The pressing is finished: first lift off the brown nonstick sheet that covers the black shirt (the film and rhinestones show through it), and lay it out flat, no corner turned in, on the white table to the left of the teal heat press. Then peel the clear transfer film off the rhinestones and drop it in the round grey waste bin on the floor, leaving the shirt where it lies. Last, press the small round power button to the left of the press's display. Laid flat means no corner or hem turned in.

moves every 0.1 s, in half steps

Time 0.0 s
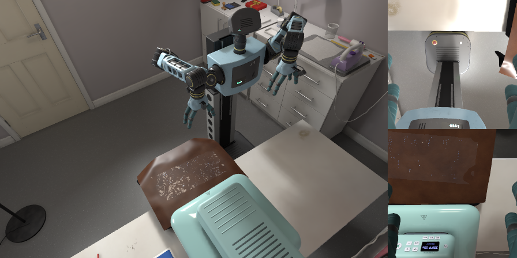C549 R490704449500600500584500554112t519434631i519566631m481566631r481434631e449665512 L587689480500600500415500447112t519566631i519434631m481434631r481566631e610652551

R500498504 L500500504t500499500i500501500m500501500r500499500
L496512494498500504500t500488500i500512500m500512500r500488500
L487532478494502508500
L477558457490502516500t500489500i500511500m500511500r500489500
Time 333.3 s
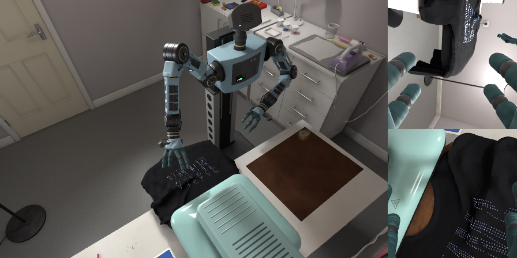C549 R460751417504568427421547540112t518434631i519566631m481566632r481434631e467650498 L557779501432532434477405478070t519543631i519457631m481458631r481542631e637760600

R574480504476460503500e453514539 L536474501504482494500
R572482504476460503500e445524539 L520486500502490498500
R572484504476460503500e441532535
R572486504476460505500e441536529
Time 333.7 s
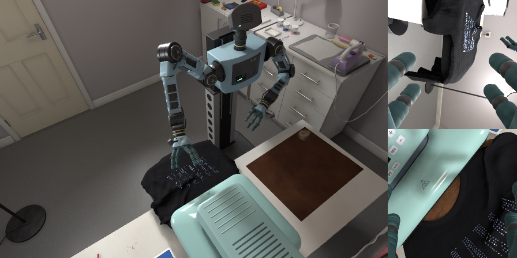C549 R472748417520558421414548514112t518434631i519566631m481566632r481434631e460653504 L561776501436534431477406475070t519543631i519457631m481458631r481542631e635761605

R570488504476460505500e443540523
R570490504476460505500e454540513
R568492504476462505500
R566494504476462505500
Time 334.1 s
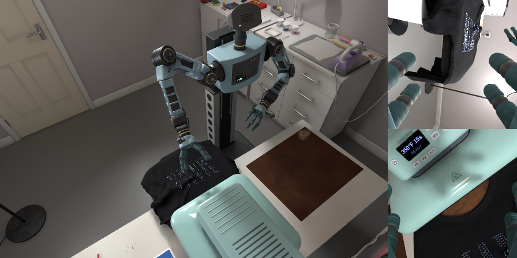C549 R484747417536548420412545487112t518434631i519566631m481566632r481434631e452659506 L561776501436534431477406475070t519543631i519457631m481458631r481542631e635760605

R566494504476460505500
R564494501476460503500
R562494501476460503500
R562494501476460503500
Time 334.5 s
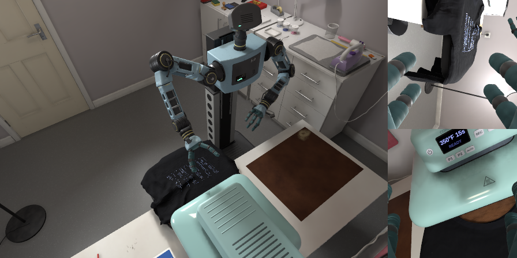C549 R495746417553538424416539461112t518434631i519566631m481566632r481434631e448664504 L561776501436534431477406475070t519543631i519457631m481458631r481542631e635760605

R560496503476462505500
R556496503476464505500
R540498503484474504500
hold
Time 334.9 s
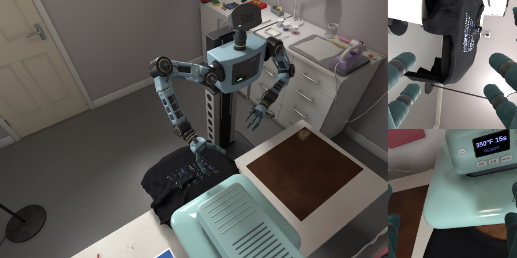C549 R504745417566531431425531442112t518434631i519566631m481566632r481434631e447669500 L561776501436534431477406475070t519543631i519457631m481458631r481542631e635760605

hold
R502498504
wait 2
Rt500506503i500498501m500498501r500503501
Rt500530509i500486505m500486505r500516506
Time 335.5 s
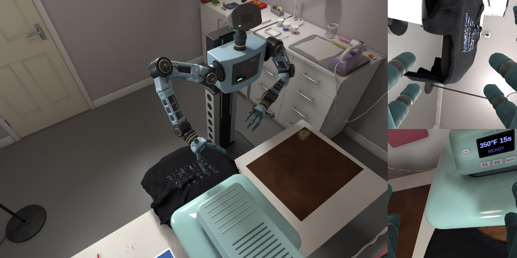C549 R504745418566531432425531441112t518435632i519566632m481565632r481434631e447669500 L561776501436534431477406475070t519543631i519457631m481458631r481542631e635760605

Rt500558507i500467509m500467509r500536509
Rt500578494i500457508m500457508r500550507
Rt500572480i500458504m500458504r500544503
Ri500474501m500474501r500526500
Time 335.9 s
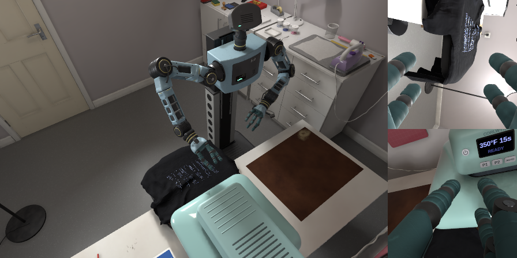C549 R504745418566531432425531441017t518500637i519534640m481534641r481471640e447669500 L561776501436534431477406475070t519543631i519457631m481458631r481542631e635760605

Rt500521487i500488500m500488499
Rt499507495i500490499m500496499
Rt496503497i500480495m500497495r500505495
Rt489493500i500481484m500496483r500502485
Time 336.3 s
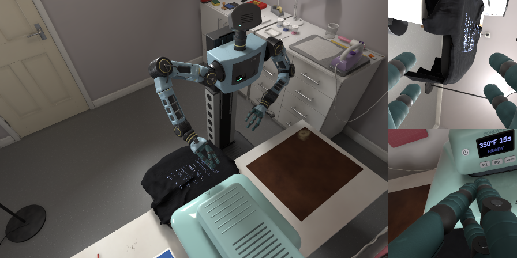C549 R504745418566531432425531441000t517517630i519529641m481514640r481489639e447669500 L561776501436534431477406475070t519543631i519457631m481458631r481542631e635760605

Rt486486501i500484470m500495471r500500471
Rt489487501i500489467m500501472r500495470
Rt495490501i500496478m500503480
Rt496493501i500500489r500496489
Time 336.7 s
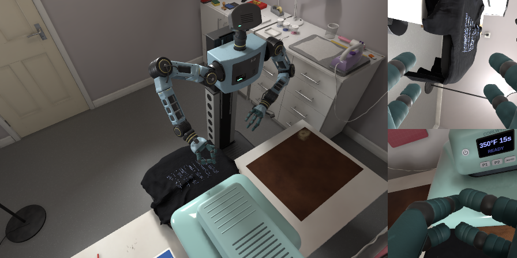C549 R504745418566531432425531441000t504504631i519513612m481511612r481489610e447669500 L561776501436534431477406475070t519543631i519457631m481458631r481542631e635760605

Ri500502497m500503497
Rt498498500i500500497m500501497
R506498490i500499497m500500497r500500499
R517502468498500500500i500499497
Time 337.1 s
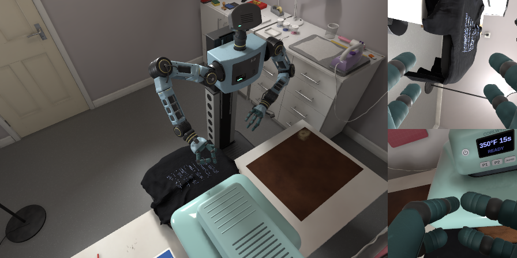C549 R504745417566531432425531441000t502500632i519514608m481513607r481487606e446670499 L561776501436534431477406475070t519543631i519457631m481458631r481542631e635760605

R527506445t499500501i500499497
R536508429
R538508425
R536506433
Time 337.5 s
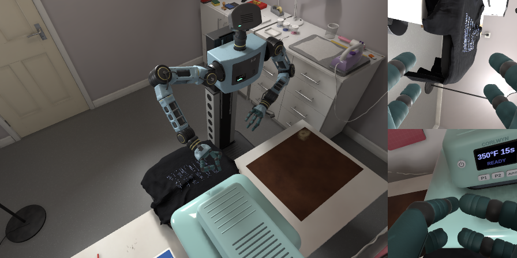C549 R509746408567531432426531441000t501500633i519513605m481512606r481488605e445678493 L561776501436534431477406475070t519543631i519457631m481458631r481542631e635760605

R527502451
R515500472
R506498490498500500500
hold
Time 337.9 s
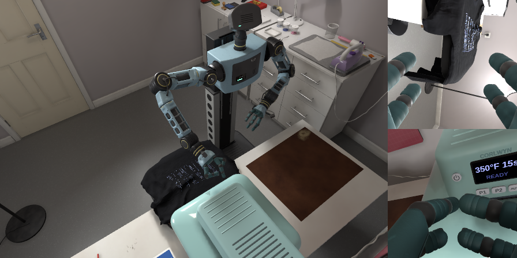C549 R513748400567531432425531441000t501500633i519513605m481512606r481488605e445684490 L561776501436534431477406475070t519543631i519457631m481458631r481542631e635760605

hold
hold
R508498490
R514500480
R519502472
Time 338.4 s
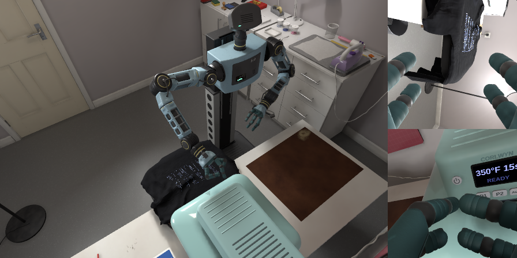C549 R514747399567530432426531441000t501500633i519513605m481512606r481488605e445686489 L561776501436534431477406475070t519543631i519457631m481458631r481542631e635760605

R521502470
R519502472
R517500476
R514500482
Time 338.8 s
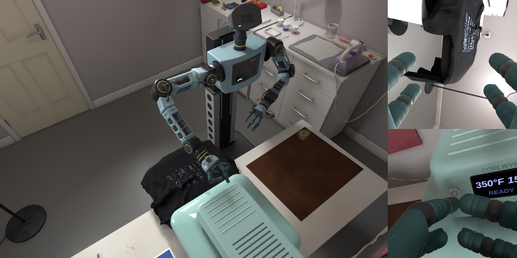C549 R517748393567530432426531441000t501500633i519513605m481512606r481488605e445692486 L561776501436534431477406475070t519543631i519457631m481458631r481542631e635760605

R510500486
R508500488
R506500490
R508500492
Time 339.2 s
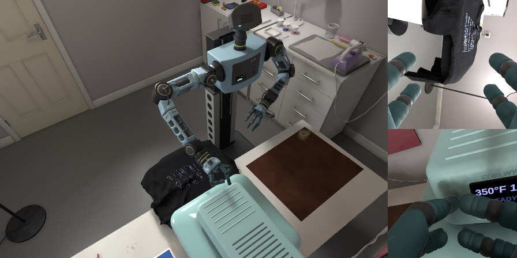C549 R519749390567530432426531441000t501500633i519513605m481512606r481488605e445696485 L561776501436534431477406475070t519543631i519457631m481458631r481542631e635760605

R508500492
hold
hold
Rt501499500
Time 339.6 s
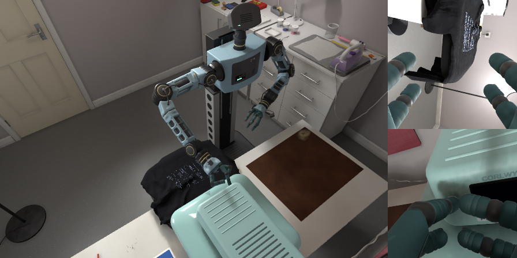C549 R519749390567530432426531441000t501500633i519513605m481512606r481488605e446697484 L561776501436534431477406475070t519543631i519457631m481458631r481542631e635760605

R506500494
Rt501500500
hold
R500496506
